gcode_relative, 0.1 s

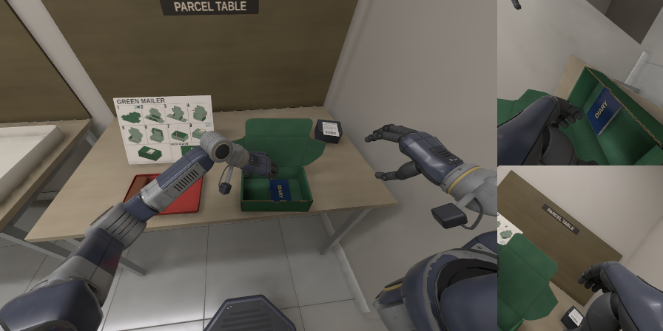R 382 -350 1150, 64 11 -76, 75 13 65, 75, tips 15 2 124, 21 92 125, 4 92 125, -12 92 122, -27 93 107. L 514 -91 954, 41 -8 -91, 18 98 0, 69, tips 15 -6 125, 21 -90 126, 4 -91 125, -12 -89 121, -28 -90 109. Base. Head -6 47. Camera 112 -10 1448, 68 -8 -73, -11 -99 0

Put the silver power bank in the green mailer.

T1 G91 G1 X0.0 Y0.0 Z0.0 A0.0 B0.0 C0.0 S74.8
T2 G91 G1 X5.3 Y26.7 Z0.1 A0.0 B0.0 C0.0 S55.0
T2 M100 (thumb) 0.0 2.1 0.0
T2 M100 (index) 0.5 -1.0 0.0
